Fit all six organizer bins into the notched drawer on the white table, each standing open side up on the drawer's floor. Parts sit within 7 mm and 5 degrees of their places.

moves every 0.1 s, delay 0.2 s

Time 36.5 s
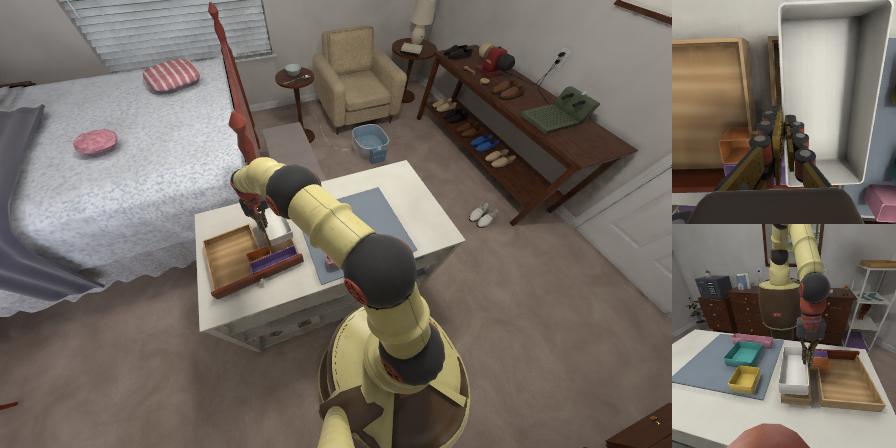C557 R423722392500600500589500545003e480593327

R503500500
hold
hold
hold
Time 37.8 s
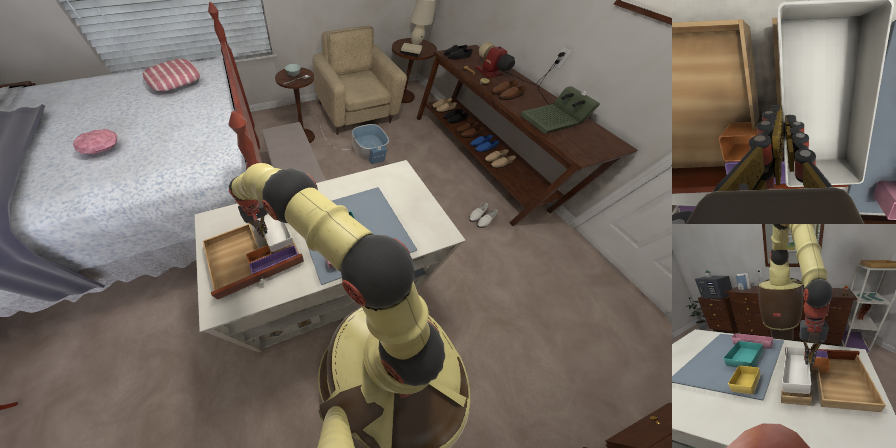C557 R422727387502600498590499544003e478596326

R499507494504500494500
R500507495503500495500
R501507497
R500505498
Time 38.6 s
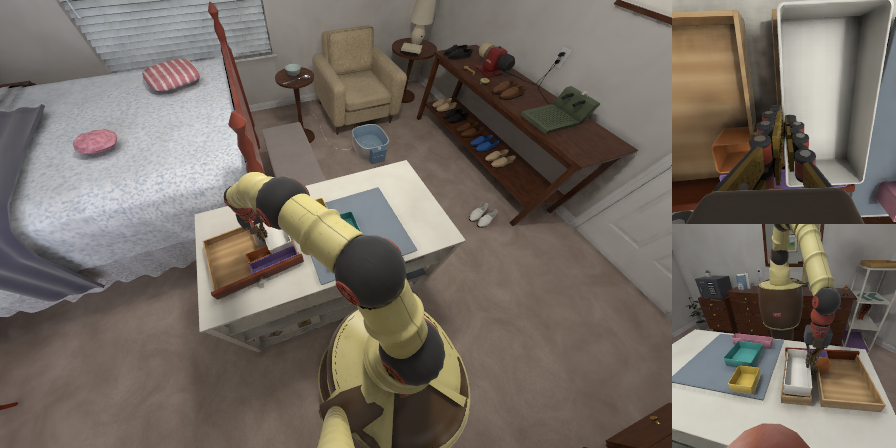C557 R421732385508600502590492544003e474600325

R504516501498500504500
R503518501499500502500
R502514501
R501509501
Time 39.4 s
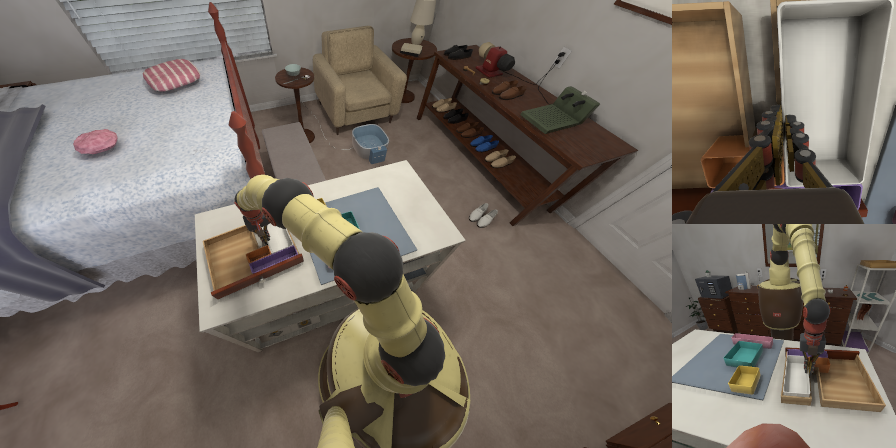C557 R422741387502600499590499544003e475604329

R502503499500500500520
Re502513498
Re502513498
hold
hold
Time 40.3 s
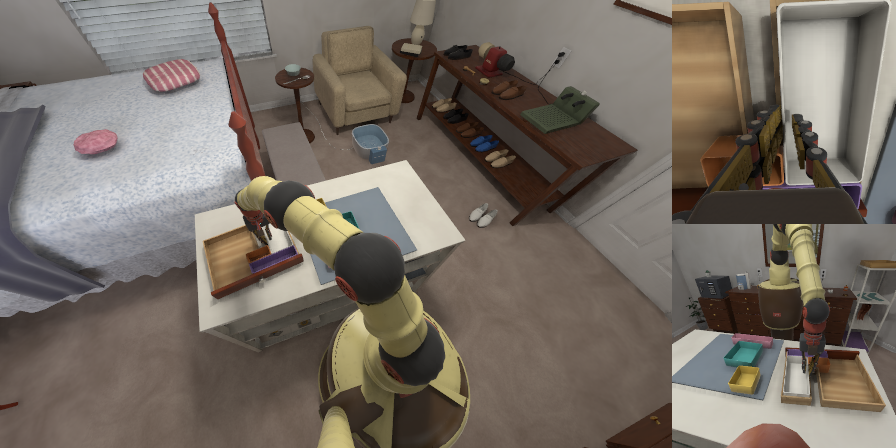C557 R422741387502600499590499544025e476606328

R502503500
hold
hold
R502491500
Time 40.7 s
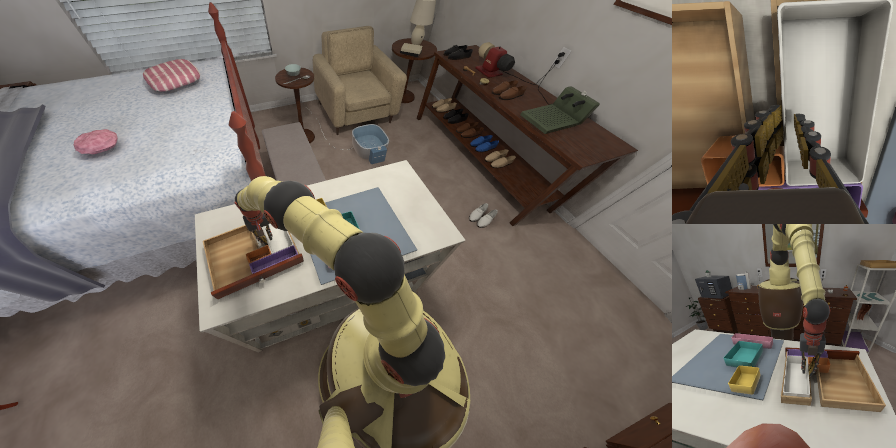C557 R422741387502600499590499544025e476606328

R503477500
R507460503501501501500
R515452507502501501500e517469494
R528459517505500502500e524472495
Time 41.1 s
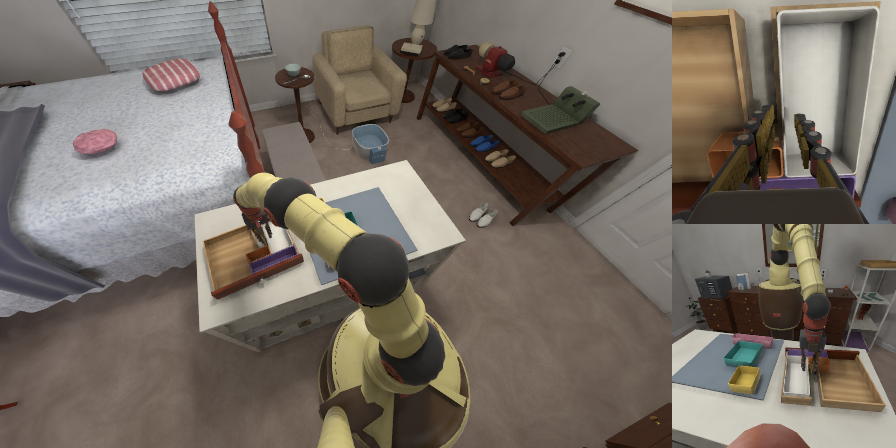C557 R423732387501600499590499543026e479599326

R540474525507500503500e528478498
R547488529508501504500e530485502
R548496532508501504500
R549501531509501504500
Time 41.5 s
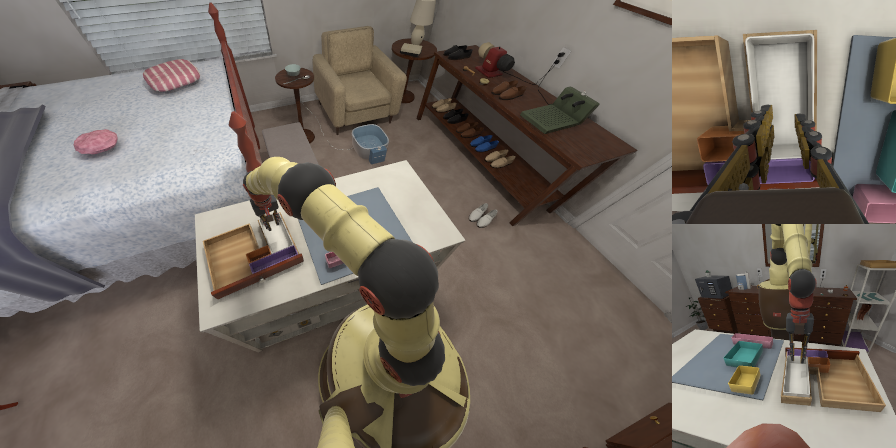C557 R437719397496600509590500543026e490588324

R549503532509501504500
R547507531509501504500
R543511531509501503500
R530515524507501502500
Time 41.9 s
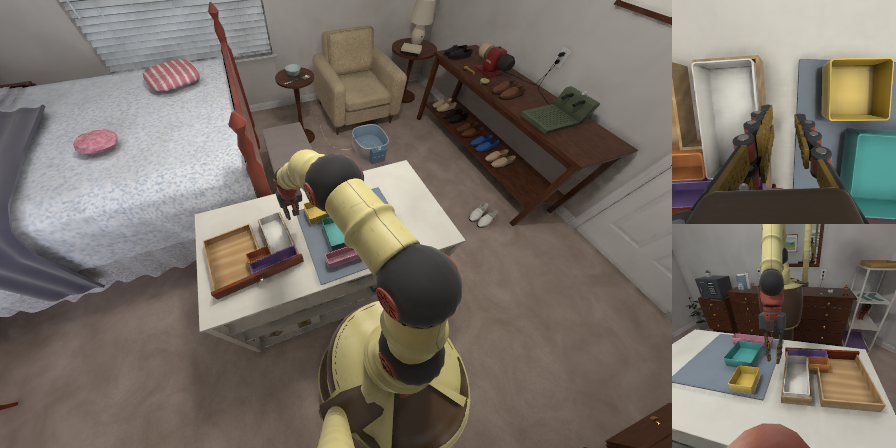C557 R457721410490597521591501541026e502585326

R517517515504500501500
R506512507
hold
hold
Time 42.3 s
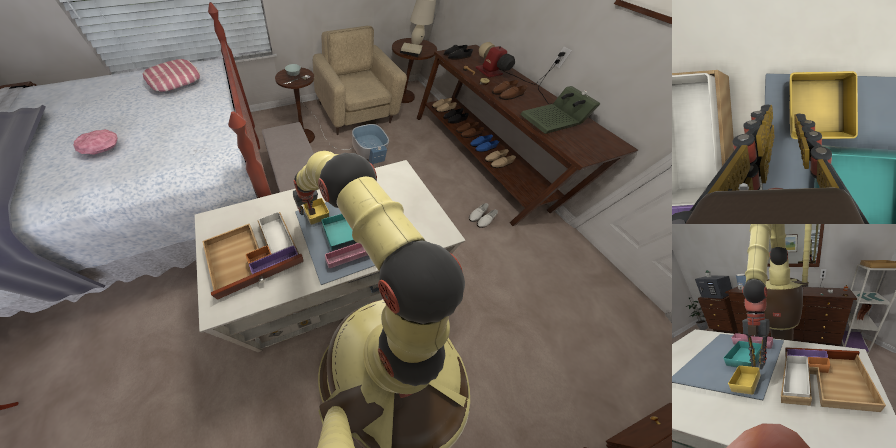C557 R466727417488595527591500541026e506589329

hold
hold
hold
hold
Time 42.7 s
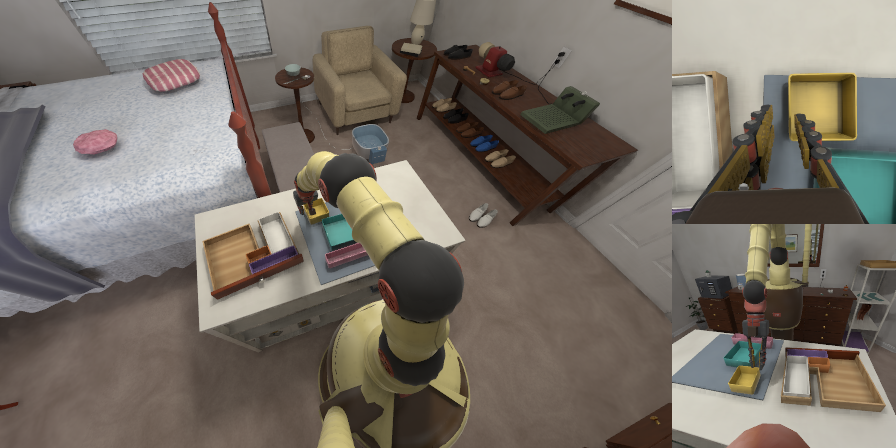C557 R466727418488595528591500541026e506589330

R500501499
hold
hold
hold
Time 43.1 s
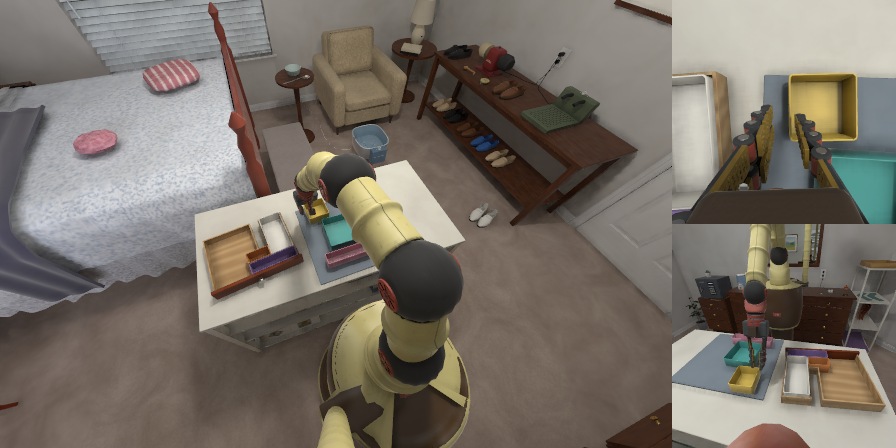C557 R466727417488595528591500541026e506589330

R502508503
R503516507500501500500
R504524511
R503526512
R502527509
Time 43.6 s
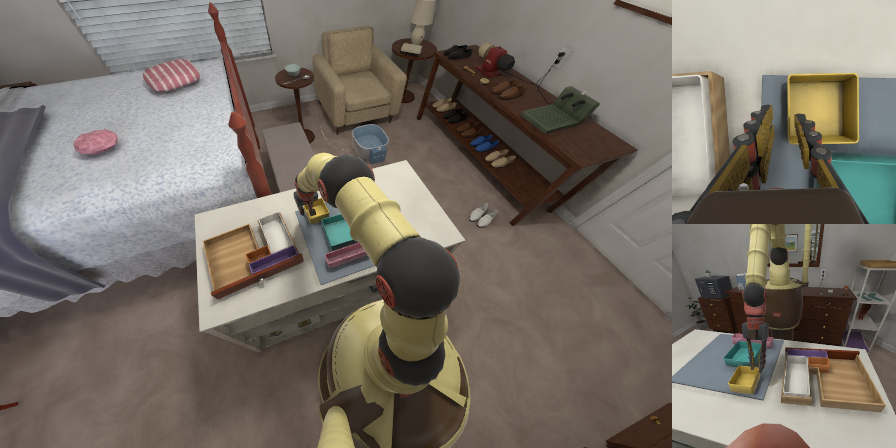C557 R466731420488595527592500540026e505594333

R499523506501500501474
R498518504
R499515503
R500508502
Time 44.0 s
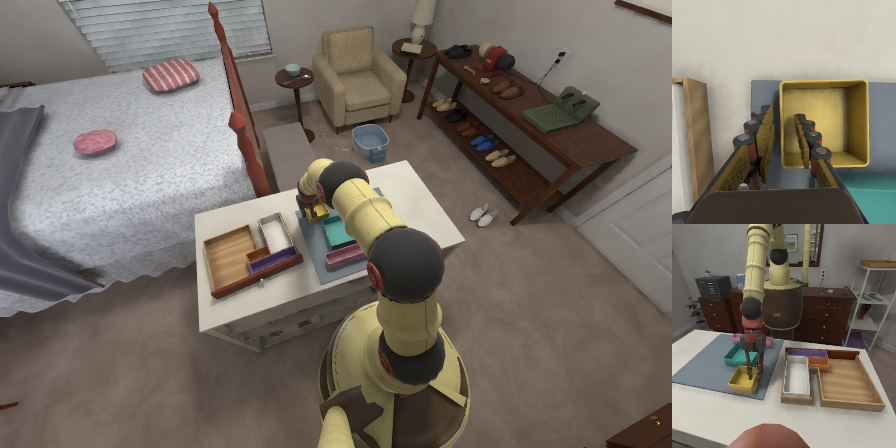C557 R466742423488595527592500540026e504602338

R501503500
hold
hold
hold
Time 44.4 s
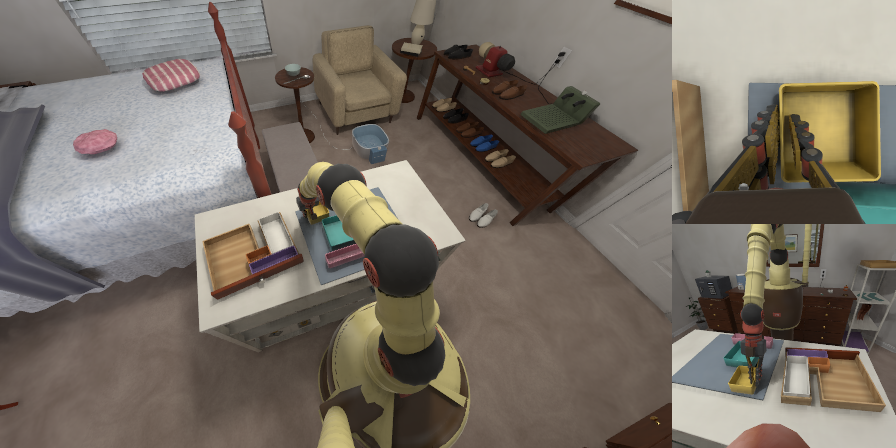C557 R466745425488595528592500540004e504604338

hold
R501489499
R501476499
R500461500e504478490
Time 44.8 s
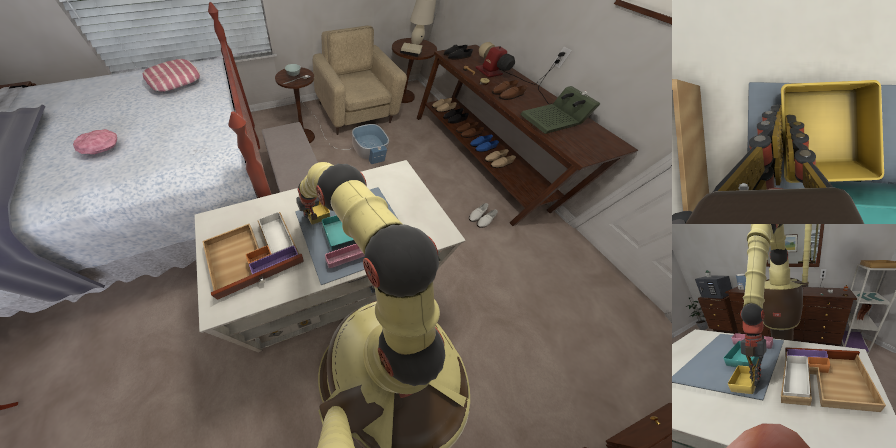C557 R466745424488595528591500540002e504603338

R500452498e504475486
R495448493
R487452487
R476468476
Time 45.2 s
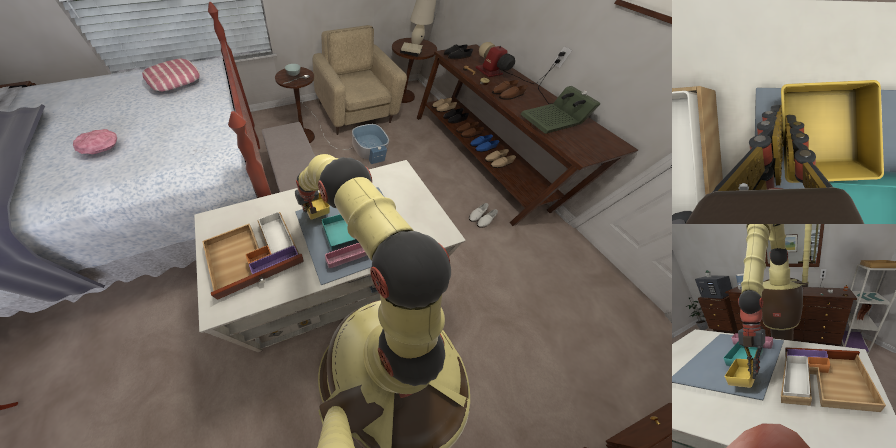C557 R466727424487595529592500540002e506591331

R468482467
R463494462
R462497462499499500500
R462499461
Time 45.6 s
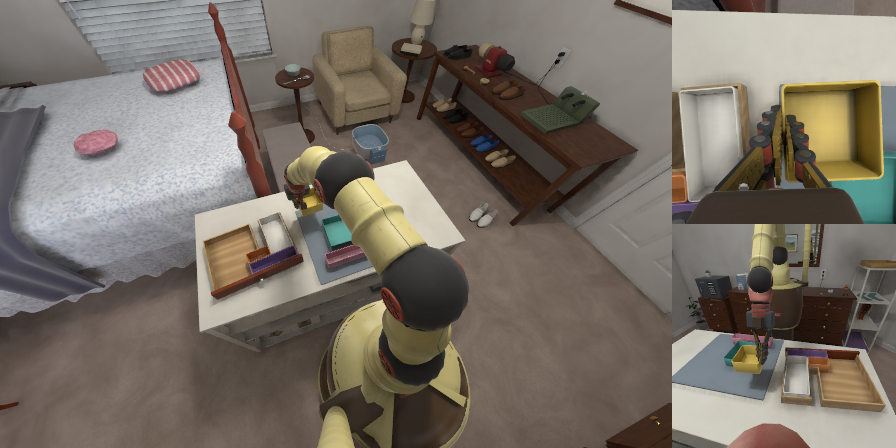C557 R455715413488595528592500540002e502583322

R462499461
R463500460500499501500
R463500461
R463501461
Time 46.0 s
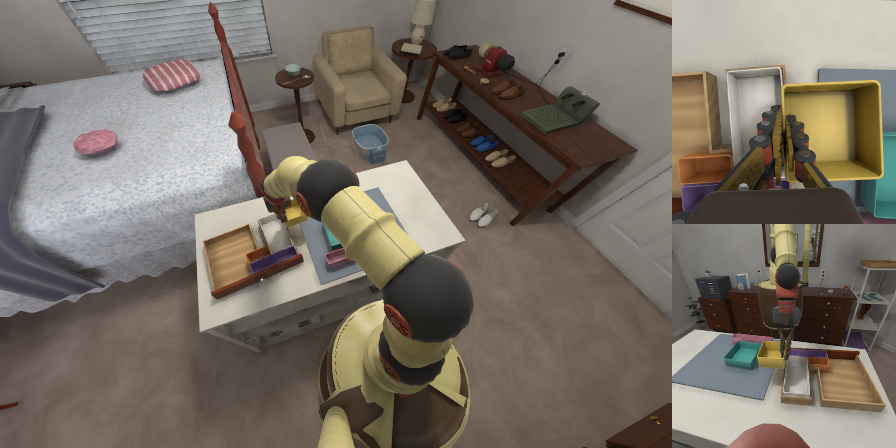C557 R438715397488595528591499541002e495581314

R463501461499499500500
R463501461499498500500
R463501461
R463502461
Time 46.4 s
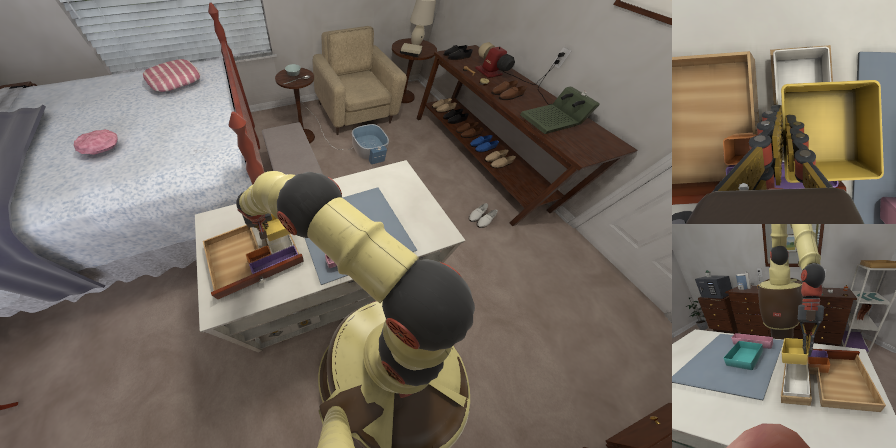C557 R422715381488595528591499542002e487582307

R463502461500499501500
R464502461
R464502461
R464503461
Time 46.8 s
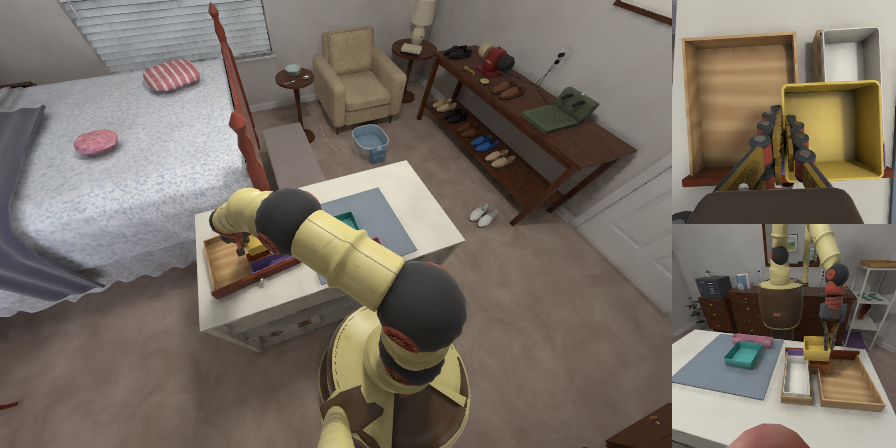C557 R405716365488595528590499543002e479584300

R464505462499499500500
R469513467
R476522474500499501500
R488526484
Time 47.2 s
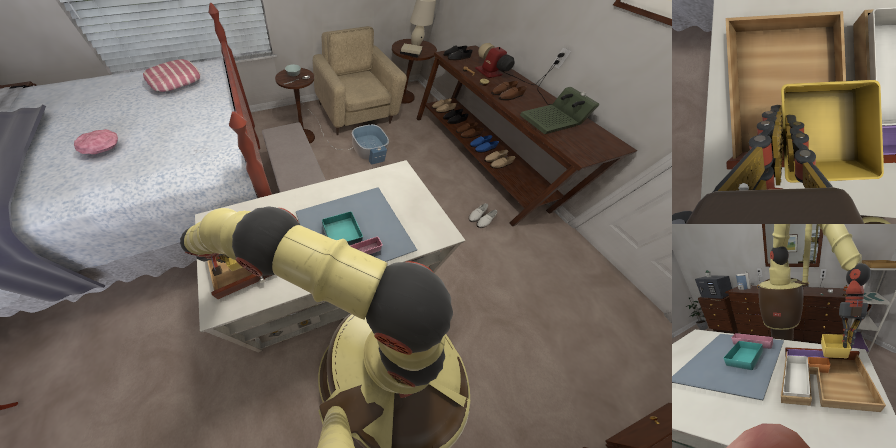C557 R389718350488595528590499543002e470588294

R497522493
R501512499
R502505500
hold
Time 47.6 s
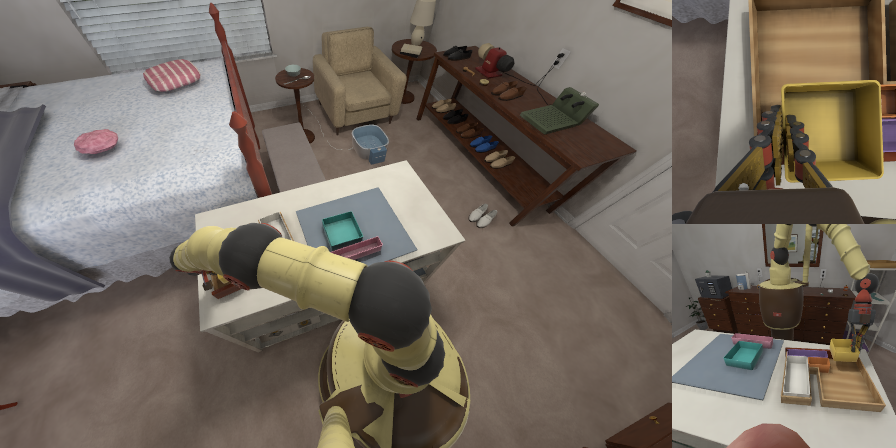C557 R384728345487595528590499544002e466595294

hold
hold
hold
R502499500
hold
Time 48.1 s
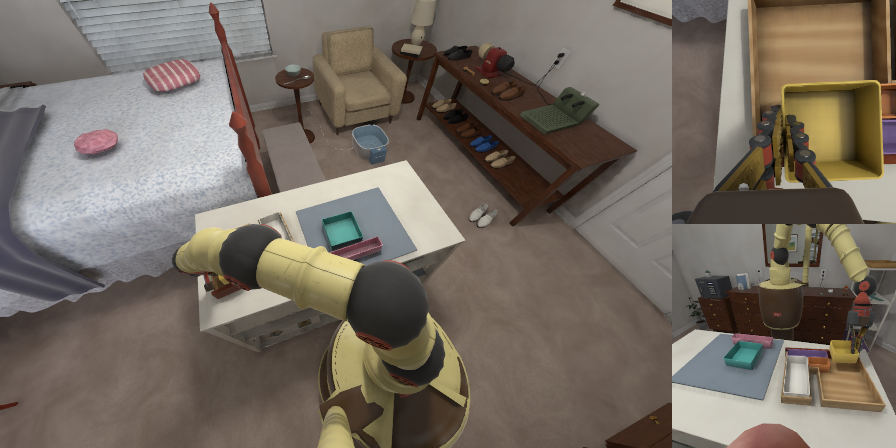C557 R384728345487595528590500544002e466595294

hold
R502499499
hold
R501500500
R501503504
R501506507500500499500
R501506505
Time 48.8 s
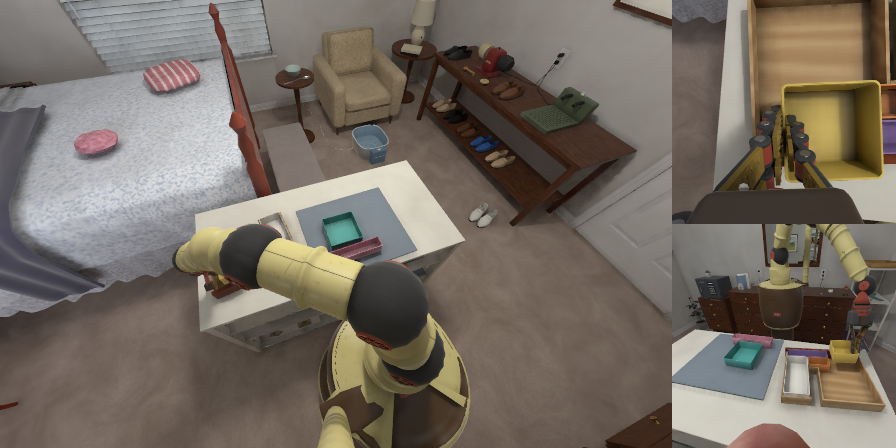C557 R384728345487595528590500544002e466595294

R501505501501500500500
R501505499
R502509499
R502514499
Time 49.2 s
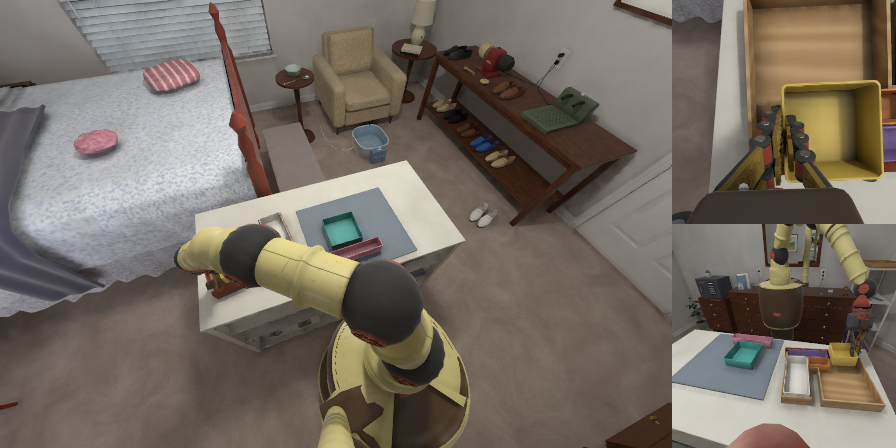C557 R384731346487595528590499544002e465597295

R502518500
R502520499
R503520499
R504518498
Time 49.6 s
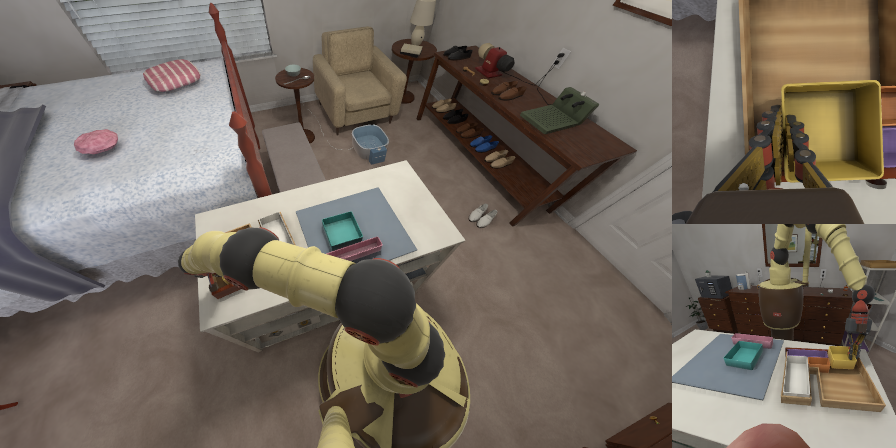C557 R384738347488595528590499544002e463602296

R505514498
R504509499
R502506499
hold
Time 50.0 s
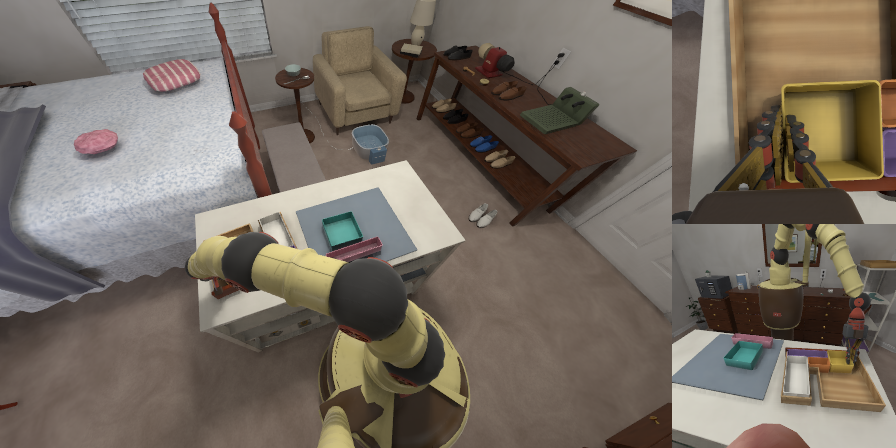C557 R385744346487595528590499544002e462606296

hold
hold
R502500499499500500520
hold
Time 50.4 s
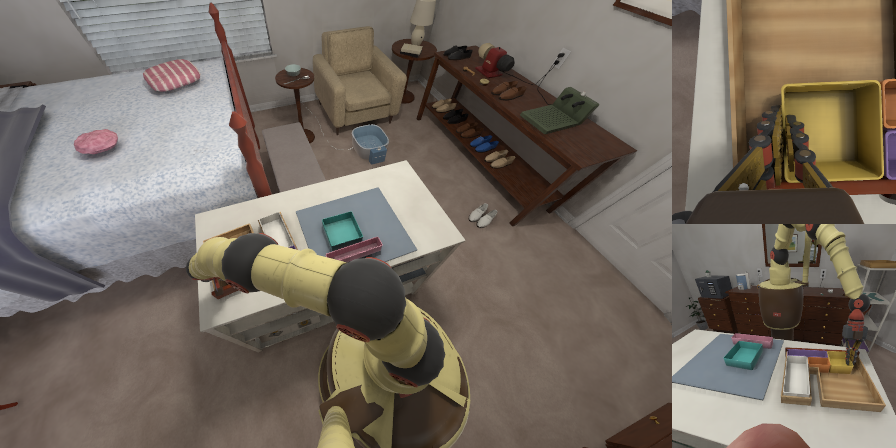C557 R385745346487595528590499544002e462607296

hold
hold
hold
hold
